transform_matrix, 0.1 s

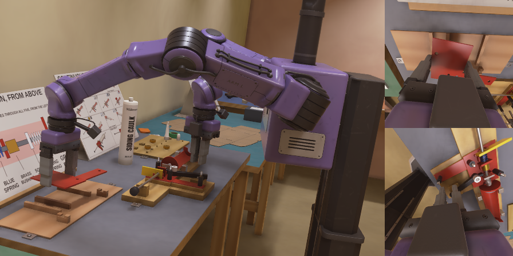R 304 -32 101, 0 0 -100, 88 -47 0, 18. L 632 223 76, 1 0 -100, -33 -94 0, 80. Base. Camera 228 1367 492, 7 -98 -21, -99 -10 12
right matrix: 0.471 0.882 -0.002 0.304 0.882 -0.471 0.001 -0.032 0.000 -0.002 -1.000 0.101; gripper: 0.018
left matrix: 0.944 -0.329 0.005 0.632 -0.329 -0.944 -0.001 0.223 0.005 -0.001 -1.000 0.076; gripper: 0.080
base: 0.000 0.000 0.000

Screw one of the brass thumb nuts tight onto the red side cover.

right matrix: 0.325 0.946 -0.002 0.333 0.946 -0.325 0.000 -0.084 0.000 -0.002 -1.000 0.107
left matrix: 0.868 -0.497 -0.002 0.607 -0.497 -0.868 0.004 0.188 -0.004 -0.003 -1.000 0.094; gripper: 0.073
